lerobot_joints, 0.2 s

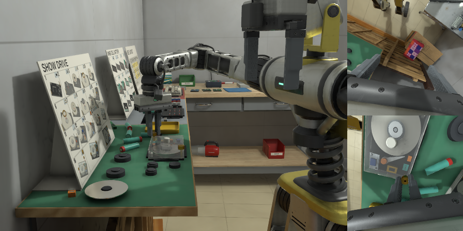R joints 116 70 -113 115 -82 87 -59, 383 -313 1056, 0 0 -100, 98 22 0, 16. L joints 155 54 -114 110 -46 106 -126, 310 240 1284, 0 0 -100, 0 100 0, 110. Torso joints 478. Base. Camera 608 734 1348, -26 -94 -22, -96 27 -2
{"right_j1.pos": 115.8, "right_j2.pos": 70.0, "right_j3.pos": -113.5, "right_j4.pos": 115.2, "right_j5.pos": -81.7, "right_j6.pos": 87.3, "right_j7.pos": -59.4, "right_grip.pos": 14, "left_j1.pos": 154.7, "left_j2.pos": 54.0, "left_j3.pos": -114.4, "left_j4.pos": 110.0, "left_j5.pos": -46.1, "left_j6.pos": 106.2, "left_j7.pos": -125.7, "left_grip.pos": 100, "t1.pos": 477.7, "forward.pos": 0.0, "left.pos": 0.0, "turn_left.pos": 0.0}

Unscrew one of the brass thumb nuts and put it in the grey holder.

{"right_j1.pos": 116.7, "right_j2.pos": 69.9, "right_j3.pos": -114.4, "right_j4.pos": 115.2, "right_j5.pos": -81.5, "right_j6.pos": 87.1, "right_j7.pos": -87.0, "right_grip.pos": 8, "left_j1.pos": 154.7, "left_j2.pos": 54.0, "left_j3.pos": -114.4, "left_j4.pos": 109.8, "left_j5.pos": -46.1, "left_j6.pos": 106.3, "left_j7.pos": -125.8, "left_grip.pos": 100, "t1.pos": 476.9, "forward.pos": 0.0, "left.pos": 0.1, "turn_left.pos": 0.0}
